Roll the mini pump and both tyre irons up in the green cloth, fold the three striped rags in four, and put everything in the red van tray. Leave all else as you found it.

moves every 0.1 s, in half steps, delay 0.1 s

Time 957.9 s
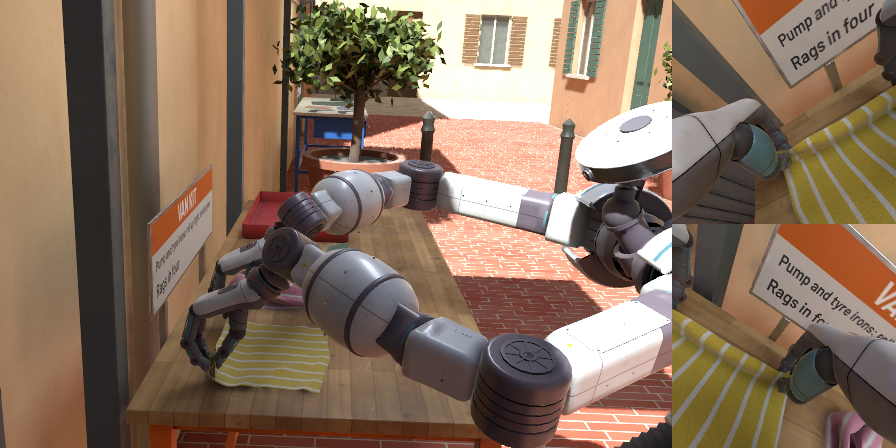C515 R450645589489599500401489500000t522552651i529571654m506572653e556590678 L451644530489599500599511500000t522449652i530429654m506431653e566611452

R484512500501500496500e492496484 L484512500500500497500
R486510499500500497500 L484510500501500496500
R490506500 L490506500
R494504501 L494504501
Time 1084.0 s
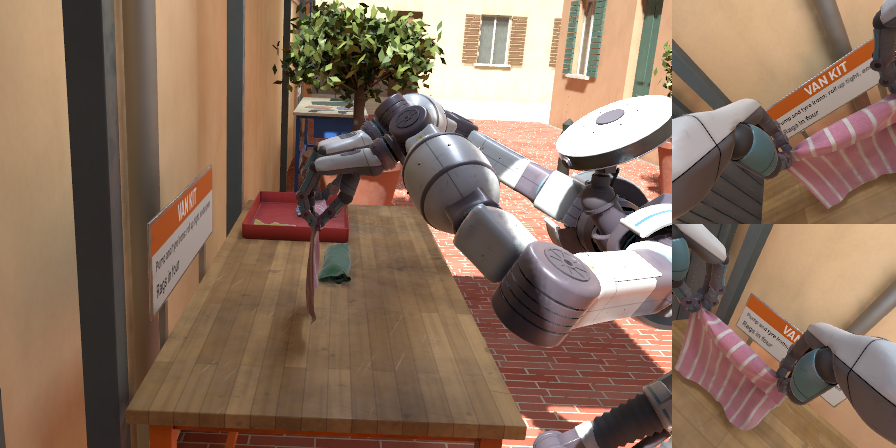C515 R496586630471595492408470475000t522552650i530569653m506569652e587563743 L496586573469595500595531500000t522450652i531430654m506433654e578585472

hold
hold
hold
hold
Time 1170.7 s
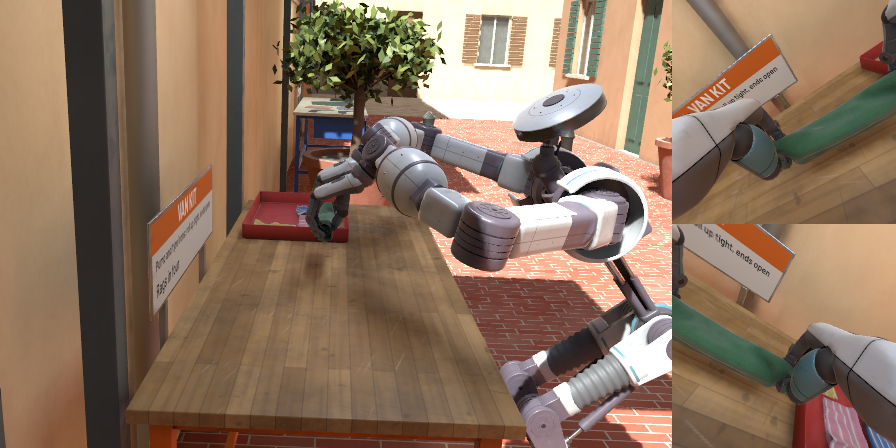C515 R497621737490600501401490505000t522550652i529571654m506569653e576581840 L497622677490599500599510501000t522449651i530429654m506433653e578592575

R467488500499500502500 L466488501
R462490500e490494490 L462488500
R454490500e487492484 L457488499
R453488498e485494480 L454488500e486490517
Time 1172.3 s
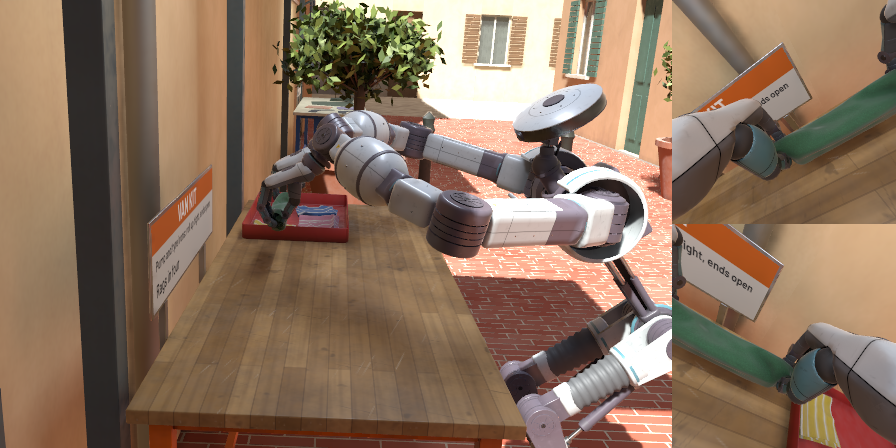C515 R465616736490599500401490505000t522550652i529571654m506569653e566579827 L465616677490599500599510500000t522449651i530429654m506433653e568589588

L497502500
hold
hold
hold
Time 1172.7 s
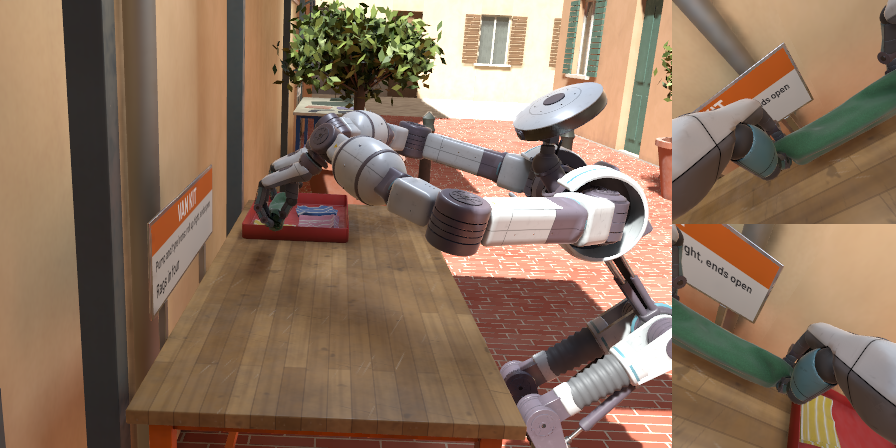C515 R464616736489599500401489505000t522550652i529571654m506569653e566580827 L465616677490599500599510501000t522449651i530429654m506433653e567590589

R500498500
hold
R500498500
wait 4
B500499500
B500497500
B500496500
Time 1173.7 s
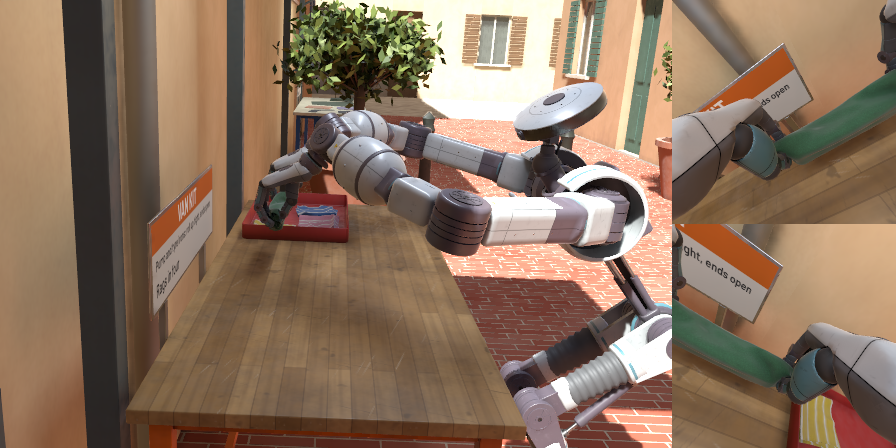C515 R464616736489599500401489505000t522550652i529571654m506569653e566579827 L465616677490599500599510501000t522449651i530429654m506433653e567590589

B501494500
B501493500
B501492500
B500491500
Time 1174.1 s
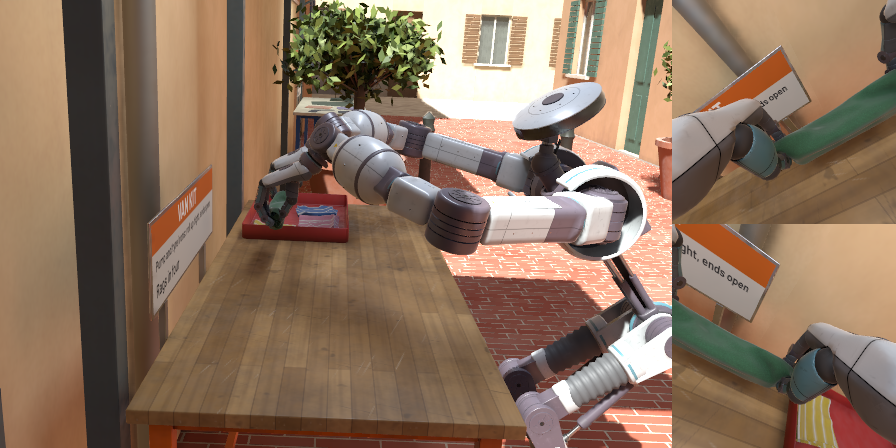C515 R464616739489599500401489505000t522550652i529571654m506569653e566579830 L464616680490599500599510501000t522449651i530429654m506433653e567590592

B500490500
B501490500
B501490500
B501490500
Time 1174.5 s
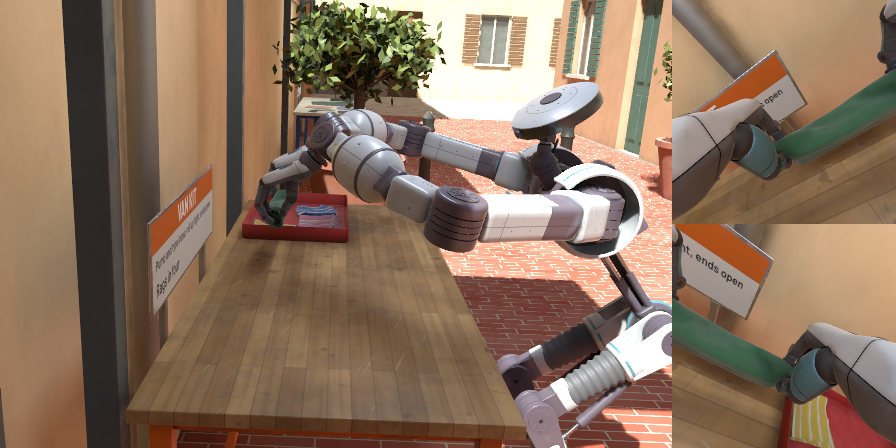C515 R464616744489599500401489505000t522550652i529571654m506569653e566579835 L464616684490599500599510501000t522449651i530429654m506433653e567590596

B501490500
B501491500
B500492500
B500492500
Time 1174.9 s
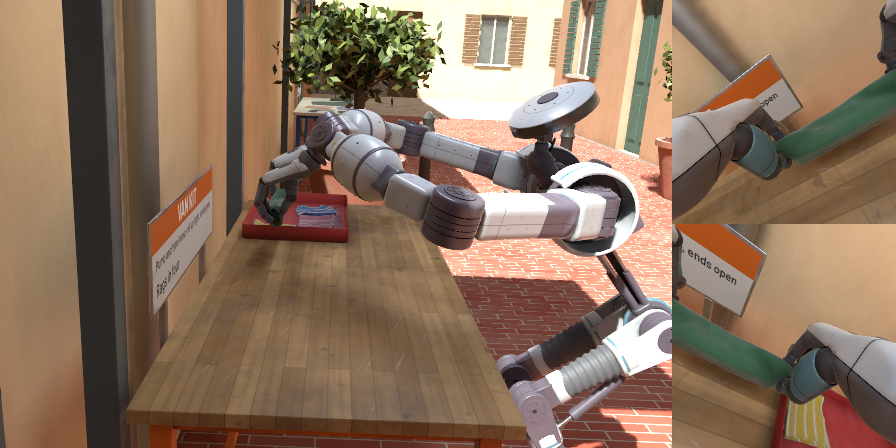C515 R463616748489599500401489505000t522550652i529571654m506569653e565579839 L463616689490599500599510501000t522449651i530429654m506433653e566590600

B501493500
B501495500
B500496499
hold
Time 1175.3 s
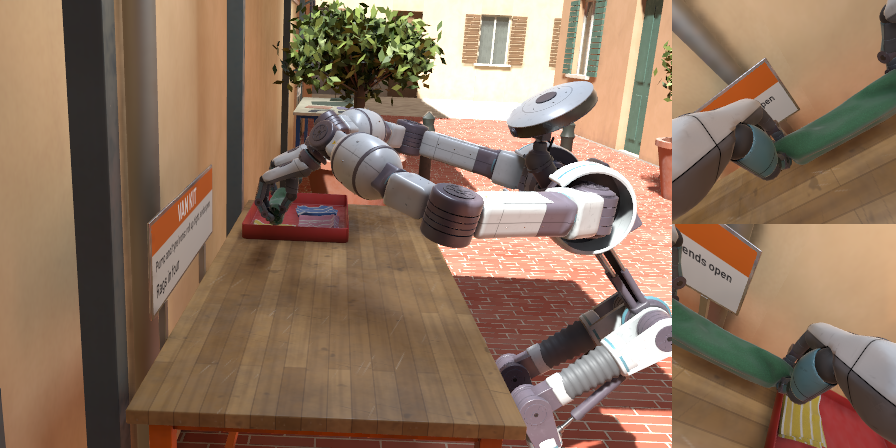C515 R463616751489599500401489505000t522550652i529571654m506569653e565580841 L463616692490599500599510500000t522449651i530429654m506433653e566590603

hold
B500499500
B500497500
B501496501
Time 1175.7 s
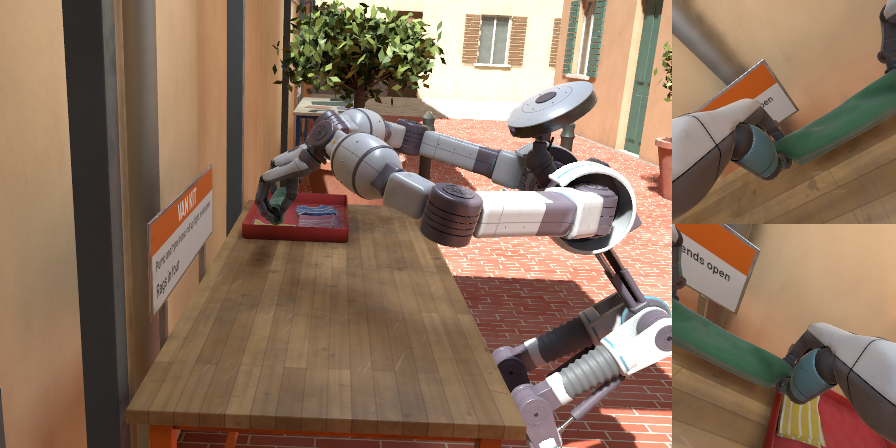C515 R463616751489599500401489505000t522550652i529571654m506569653e565579842 L463616692490599500599510500000t522449651i530429654m506433653e566590604

B501495500
B500493500
B500492500
R502498501 B501491500
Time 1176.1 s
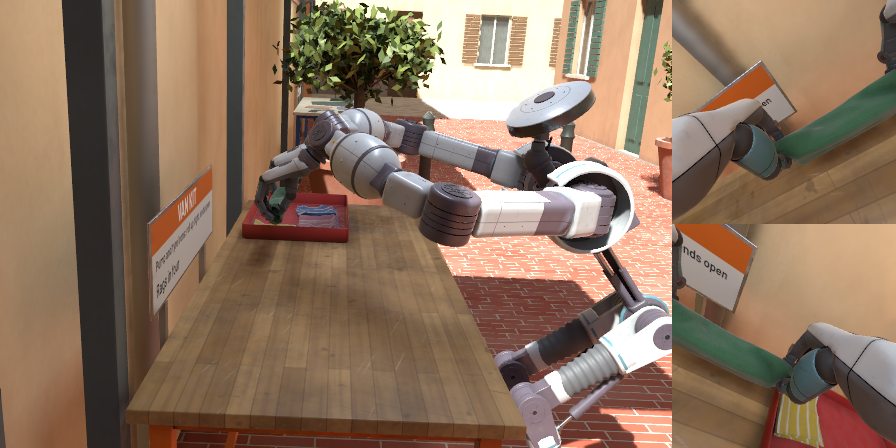C515 R463616754489599500401489505000t522550652i529571654m506569653e565579845 L463616694490599500599510500000t522449651i530429654m506433653e566590606

B501491500
B501490500
B501490500
B501490500
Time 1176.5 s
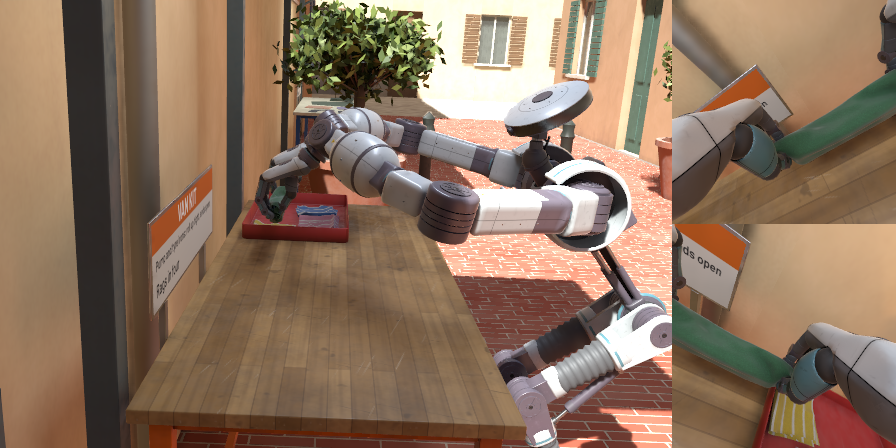C515 R462616758489599500401489505000t522550652i529571654m506569653e564580849 L462616699490599500599510500000t522449651i530429654m506433653e565590611

B500490500
B500491500
B501492500
B501493500
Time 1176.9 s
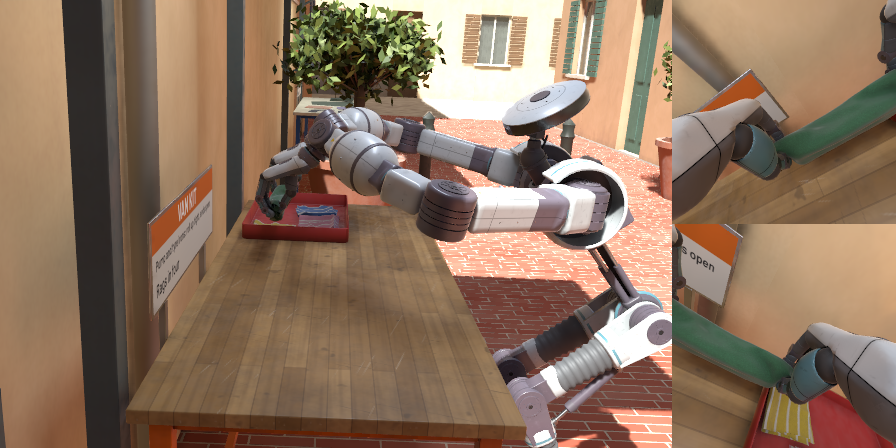C515 R462616762489599500401489505000t522550652i529571654m506569653e564579853 L462616703490599500599510500000t522449651i530429654m506433653e565590615

B500495500
B500496500
L501498498
B500499500
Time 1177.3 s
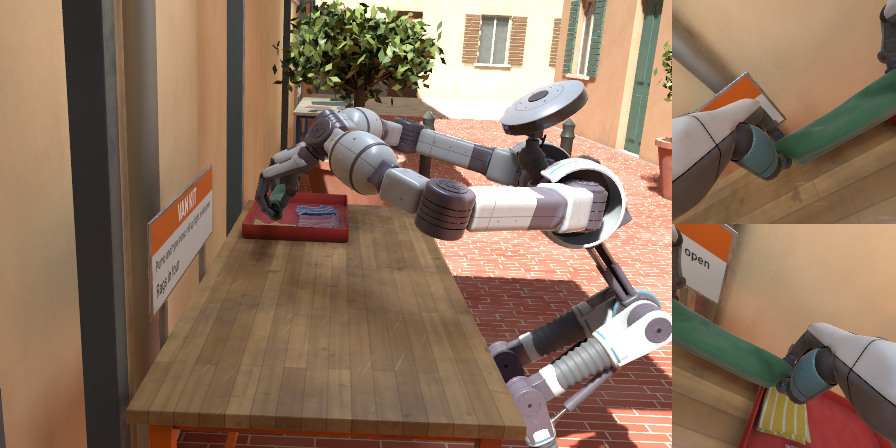C515 R462616764489599500401489505000t522550652i529571654m506569653e564579855 L462616705490599500599510500000t522449651i530429654m506433653e565590617

B500499500
B500497500
B501496500
B501495499
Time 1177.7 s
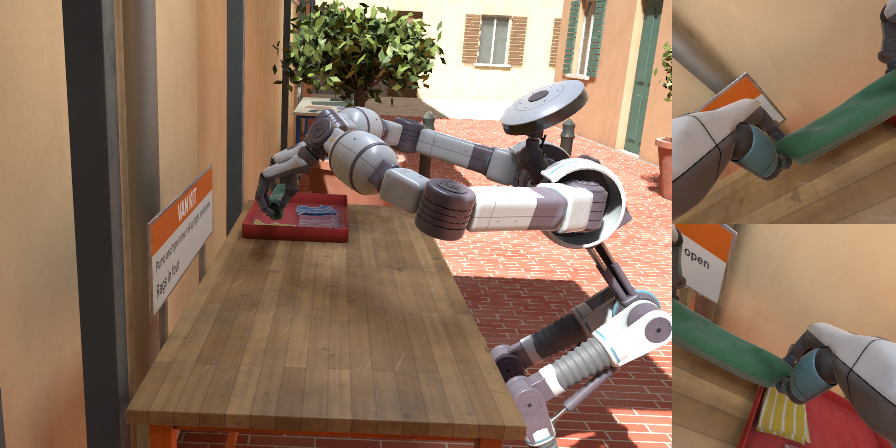C515 R462616765489599500401489505000t522550652i529571654m506569653e564580856 L462616706490599500599510500000t522449651i530429654m506433653e565590617

B500493499
B500492500
B501491501
B501490500
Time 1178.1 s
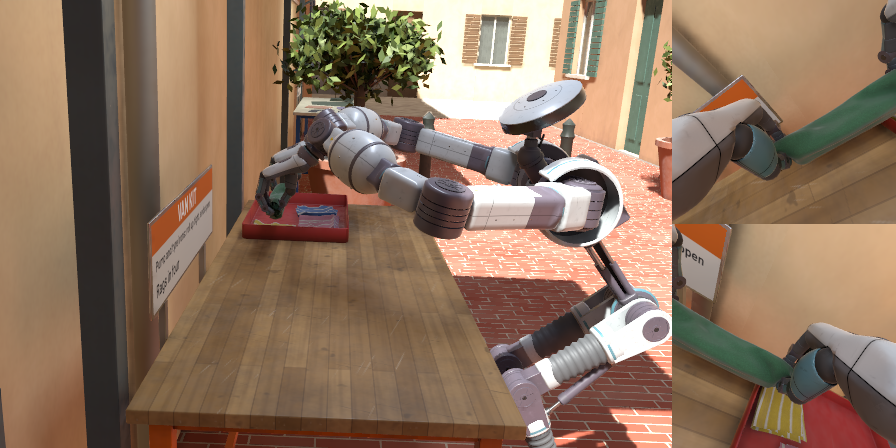C515 R462616769489599500401489505000t522550652i529571654m506569653e563579859 L462616709490599500599510500000t522449651i530429654m506433653e564590621

B501490500
B501490500
B501490500
B500491500
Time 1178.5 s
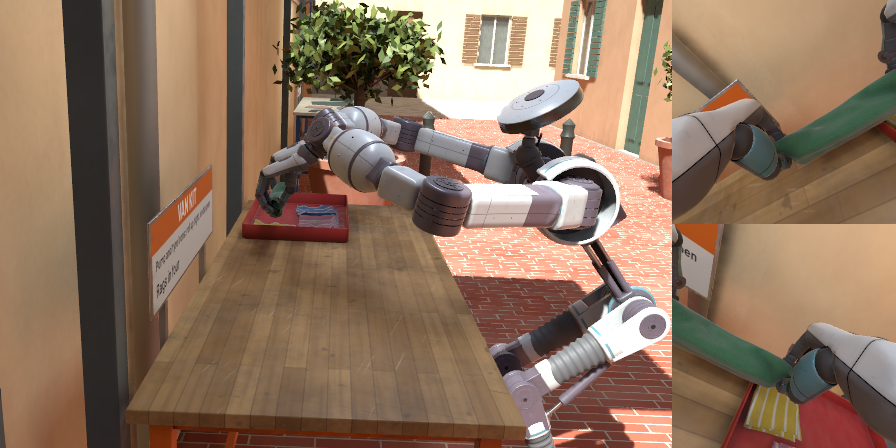C515 R461616773489599500401489505000t522550652i529571654m506569653e563580864 L461616714490599500599510500000t522449651i530429654m506433653e564590625

B500491500
B501492500
B501493500
B500495500
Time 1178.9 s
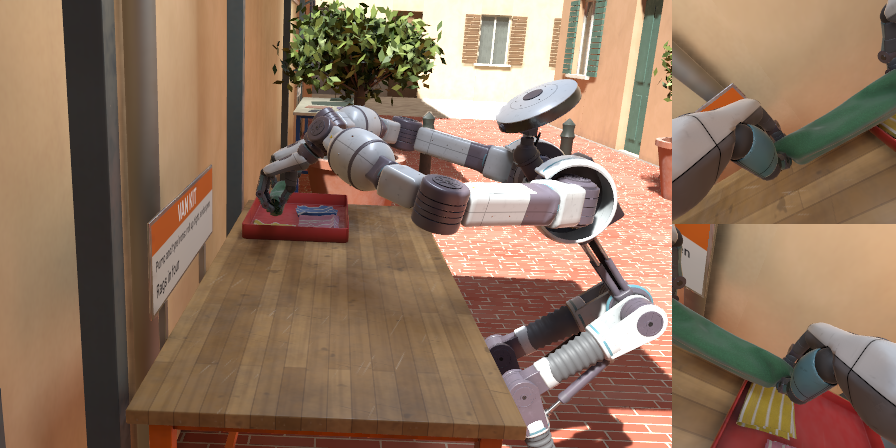C515 R461616777489599500401489505000t522550652i529571654m506569653e563579867 L461616717490599500599510500000t522449651i530429654m506433653e563590629

B500496500
hold
hold
B500499500
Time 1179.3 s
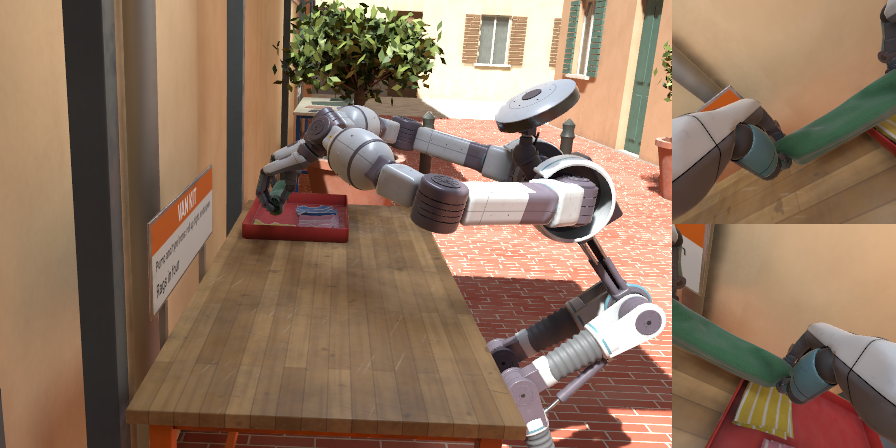C515 R461616778489599500401489505000t522550652i529571654m506569653e563579868 L461616719490599500599510500000t522449651i530429654m506433653e563590630

B500497500
B500495500
B501494499
B501493499
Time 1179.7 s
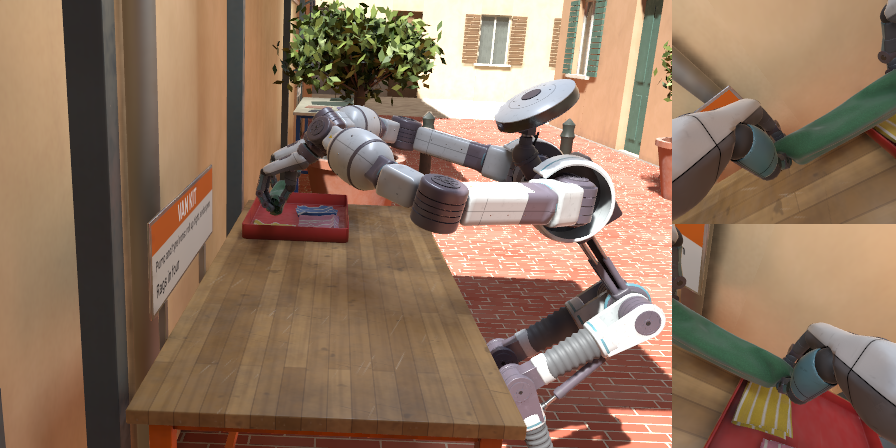C515 R461616779489599500401489505000t522550652i529571654m506569653e563579870 L461616720490599500599510500000t522449651i530429654m506433653e563590632

B501492500
B501491501
B500491500
B500490500
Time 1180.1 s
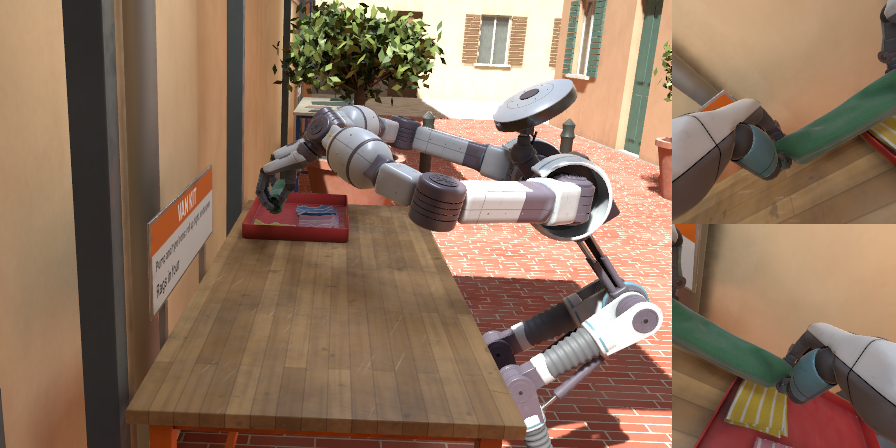C515 R460616783489599500401489505000t522550652i529571654m506569653e562579874 L460616724490599500599510500000t522449651i530429654m506433653e563590636

B501490500
B501490500
B501491499
B501491500
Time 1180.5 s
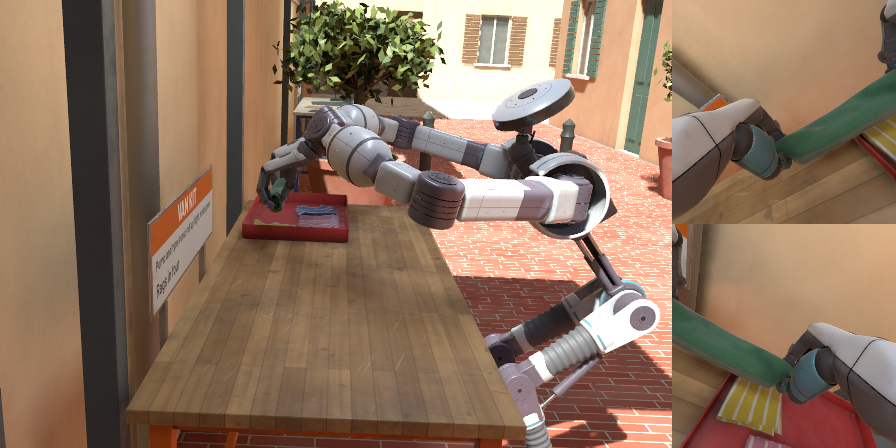C515 R460616788489599500401489505000t522550652i529571654m506569653e562580878 L460616728490599500599510500000t522449651i530429654m506433653e562590640

B500492500
B500493500
B500495500
B501496500
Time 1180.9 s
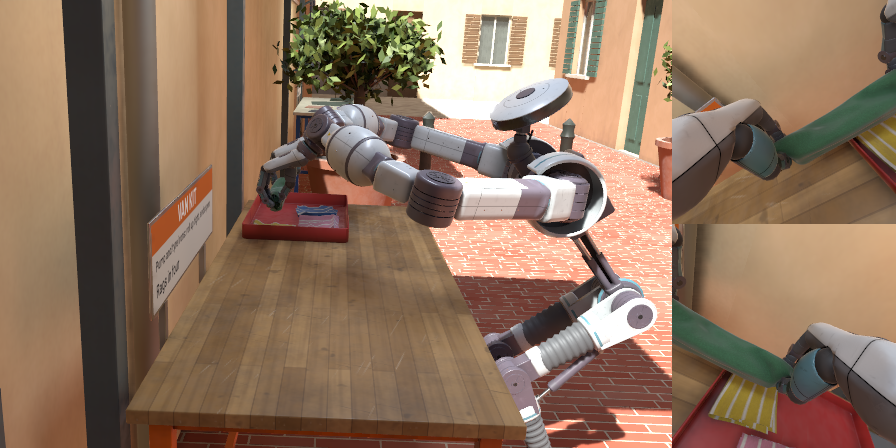C515 R460616791489599500401489505000t522550652i529571654m506569653e562579881 L460616732490599500599510500000t522449651i530429654m506433653e562590643

hold
hold
B500499500
B500497500
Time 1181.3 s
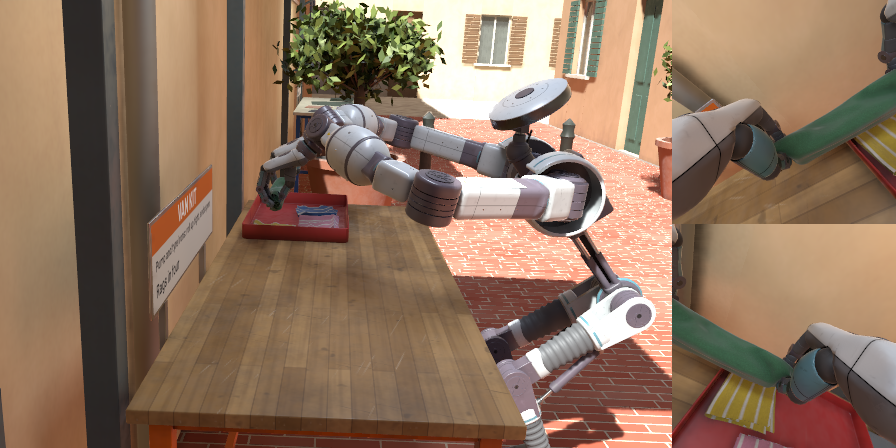C515 R459616792489599500401489505000t522550652i529571654m506569653e561580882 L459616733490599500599510500000t522449651i530429654m506433653e562590644

B500496500
B500494500
B500493500
B501492500
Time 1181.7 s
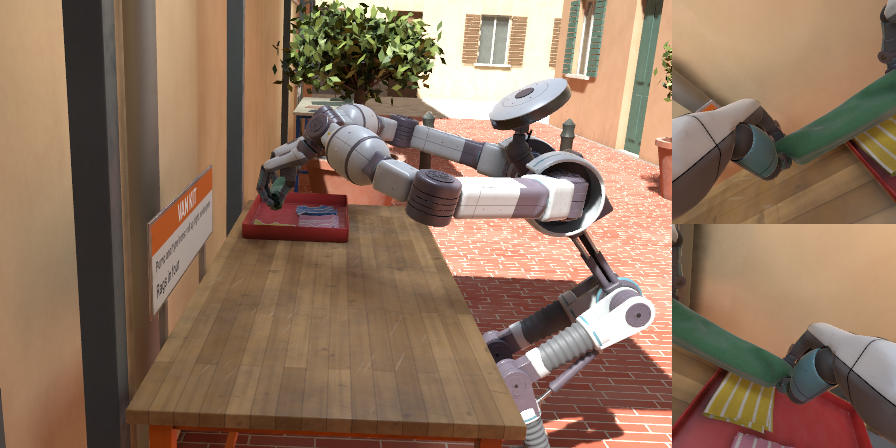C515 R459616794489599500401489505000t522550652i529571654m506569653e561579884 L459616735490599500599510500000t522449651i530429654m506433653e562590646

B501491500
B501490500
B501490500
B501490500
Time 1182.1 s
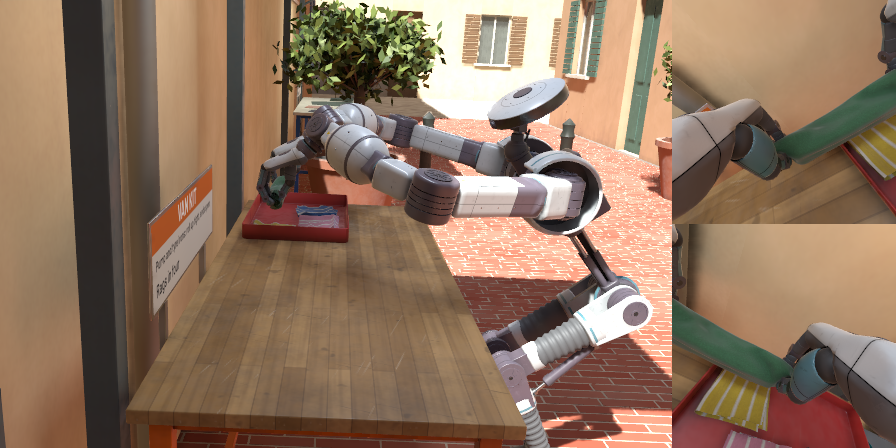C515 R459616798489599500401489505000t522550652i529571654m506569653e561579889 L459616739490599500599510500000t522449651i530429654m506433653e561590650

B500490500
B500491500
B501491500
B501492500
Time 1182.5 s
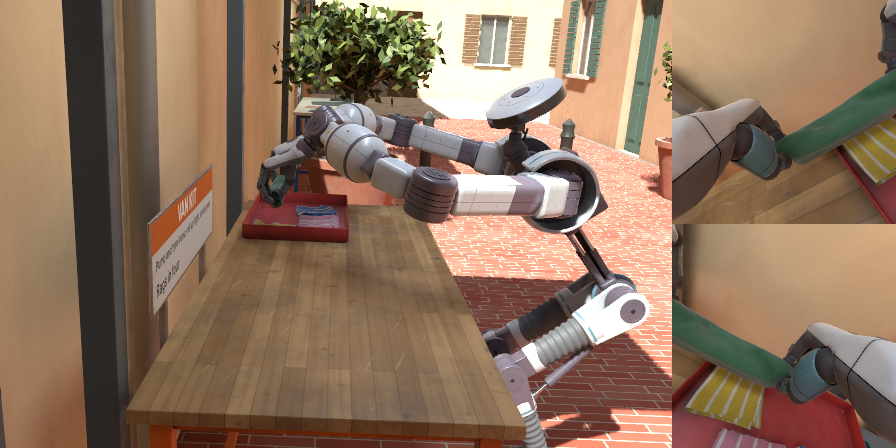C515 R459616802489599500401489505000t522550652i529571654m506569653e561579893 L458616743490599500599510500000t522449651i530429654m506433653e561590655

B501493500
B500494500
B500495500
hold
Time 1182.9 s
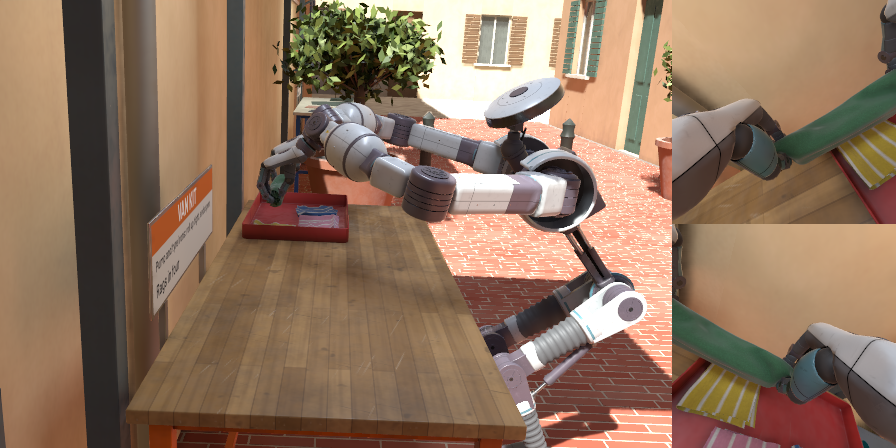C515 R458616805489599500401489505000t522550652i529571654m506569653e560580896 L458616746490599500599510500000t522449651i530429654m506433653e561590657

hold
B500499500
B500498500
B500496500
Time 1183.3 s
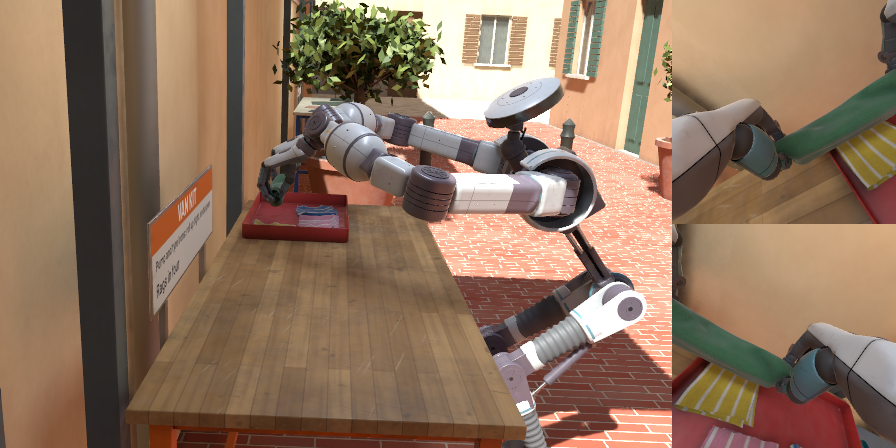C515 R458616806489599500401489505000t522550652i529571654m506569653e560580896 L458616746490599500599510500000t522449651i530429654m506433653e561590658

B501495500
B501493500
B501492499
B500491500
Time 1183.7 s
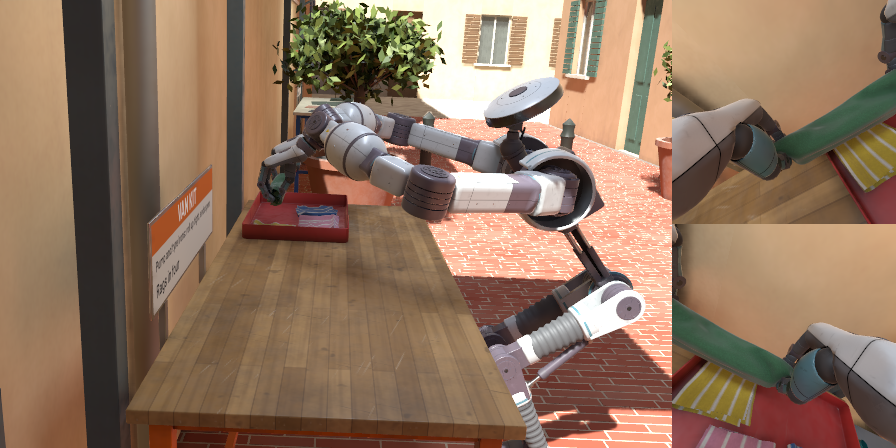C515 R458616808489599500401489505000t522550652i529571654m506569653e560579899 L458616749490599500599510500000t522449651i530429654m506433653e560590661

B500491500
B501490500
B501490500
B501490500
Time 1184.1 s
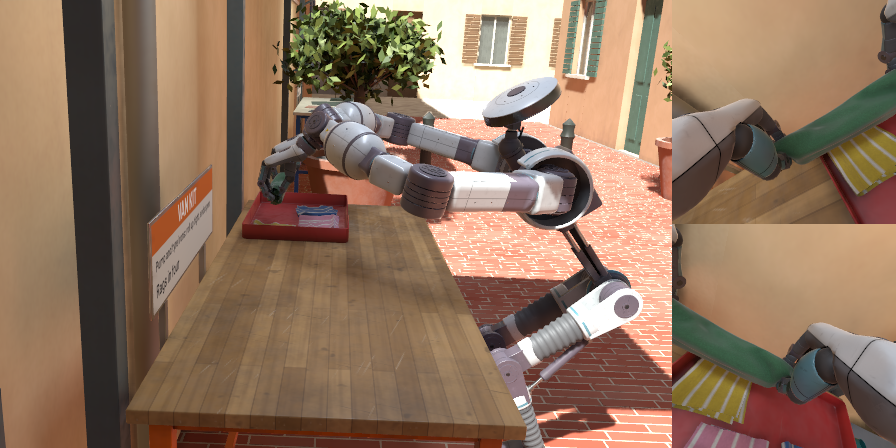C515 R458616813489599500401489505000t522550652i529571654m506569653e560579903 L458616753490599500599510500000t522449651i530429654m506433653e560590665

B501490500
B501491500
B500492500
B500493500
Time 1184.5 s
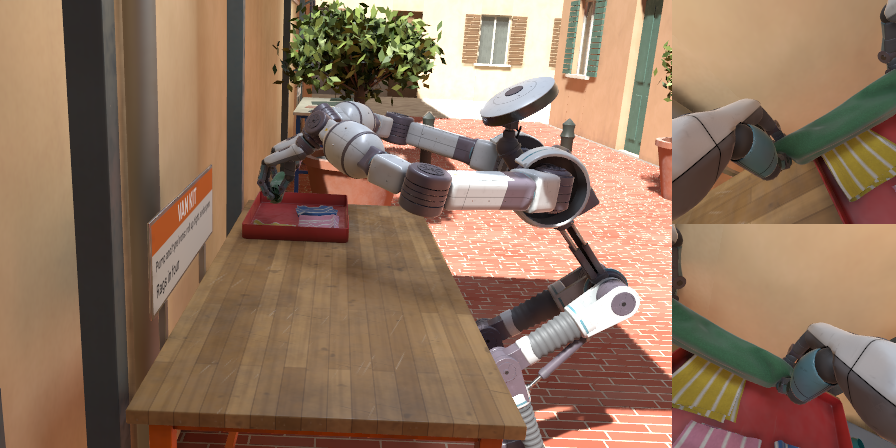C515 R457616817489599500401489505000t522550652i529571654m506569653e559579907 L457616758490599500599510500000t522449651i530429654m506433653e559590669

B500494500
B501496500
hold
B500499500
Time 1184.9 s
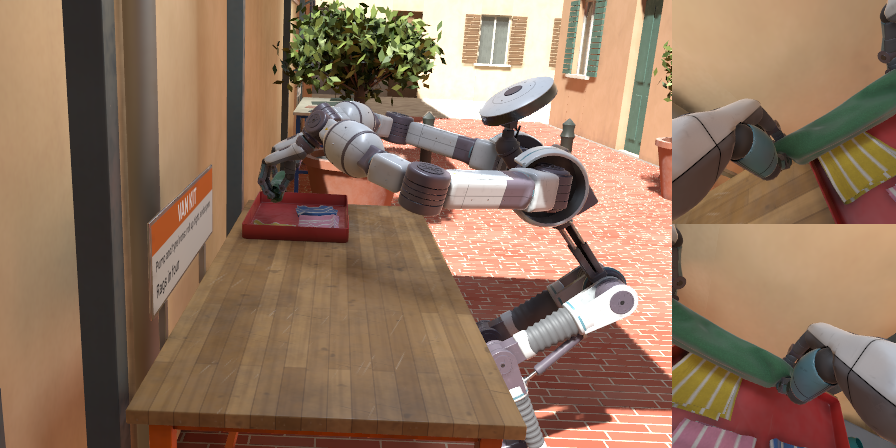C515 R457616819489599500401489505000t522550652i529571654m506569653e559579909 L457616760490599500599510500000t522449651i530429654m506433653e559590671

hold
B500498500
B500496500
B500494500
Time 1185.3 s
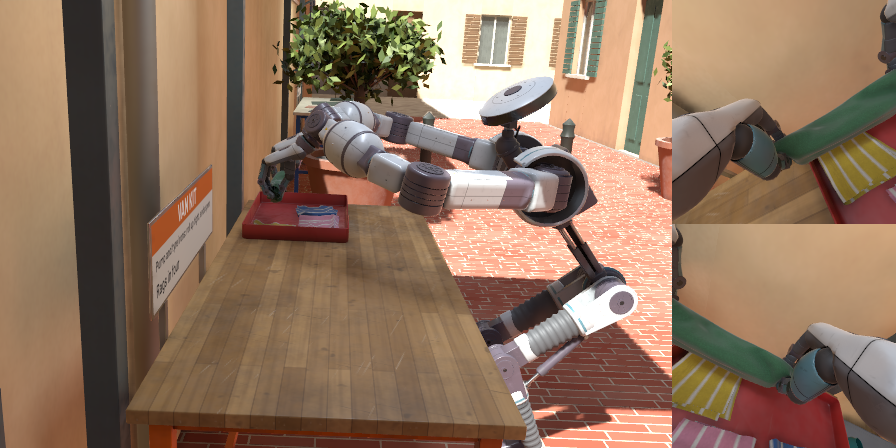C515 R457616820489599500401489505000t522550652i529571654m506569653e559579910 L457616760490599500599510500000t522449651i530429654m506433653e559590672

B501493500
B501492499
B501491500
B501491500
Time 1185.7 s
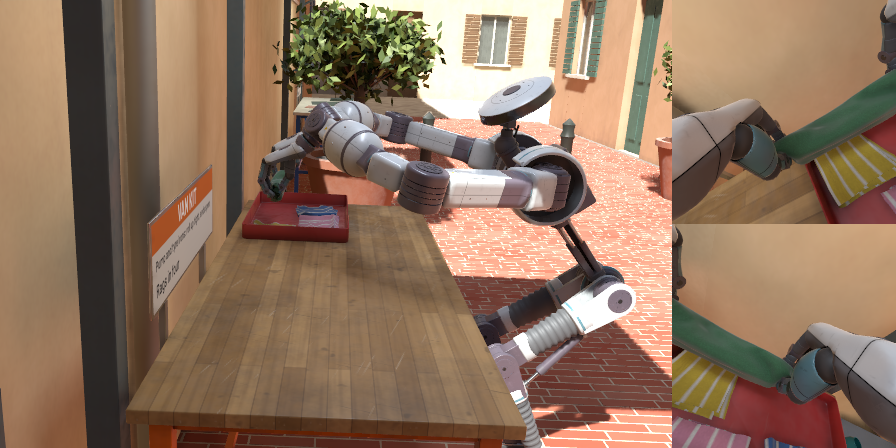C515 R457616823489599500401489505000t522550652i529571654m506569653e559579914 L456616764490599500599510500000t522449651i530429654m506433653e559590675

B501490500
B500490500
B500490500
B501490500
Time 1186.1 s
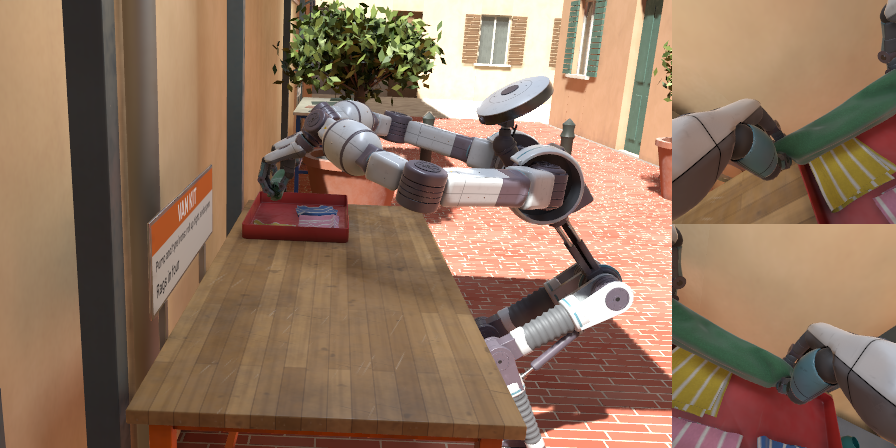C515 R456616827489599500401489505000t522550652i529571654m506569653e559580918 L456616768490599500599510500000t522449651i530429654m506433653e559590680

B501491500
B501492500
B500493500
B500494500
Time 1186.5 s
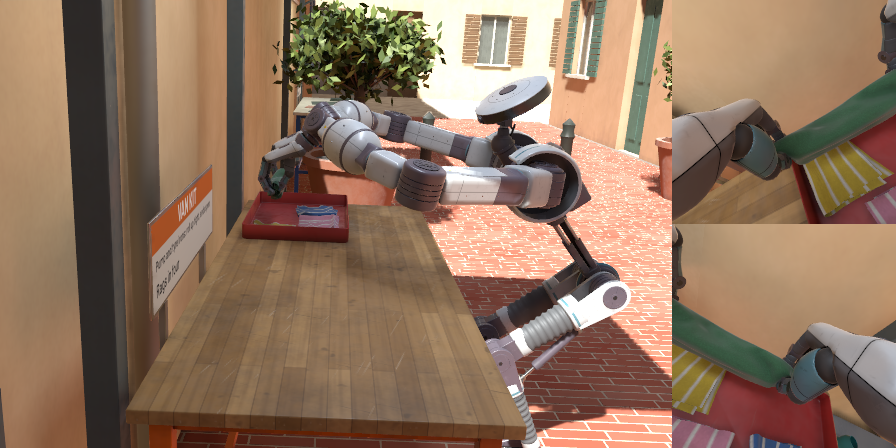C515 R456616831489599500401489505000t522550652i529571654m506569653e558580922 L456616772490599500599510500000t522449651i530429654m506433653e558590683

B500495500
B501496500
hold
hold
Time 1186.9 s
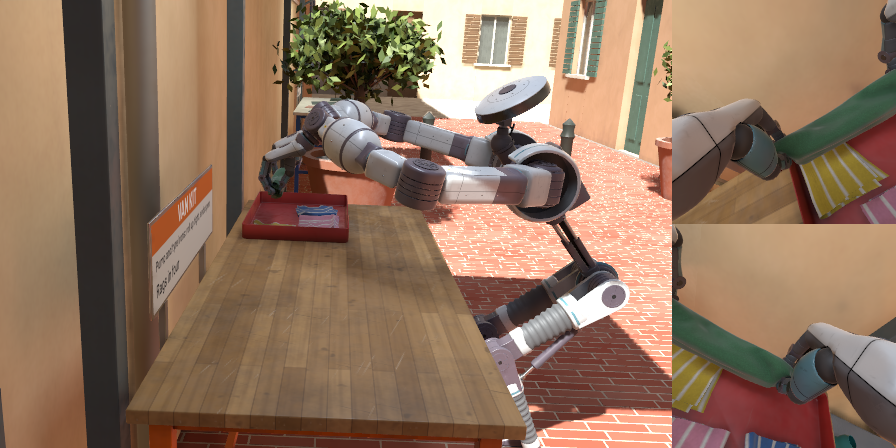C515 R456616833489599500401489505000t522550652i529571654m506569653e558579923 L456616774490599500599510500000t522449651i530429654m506433653e558590685

B500499500
B500497500
B500495500
B500494499
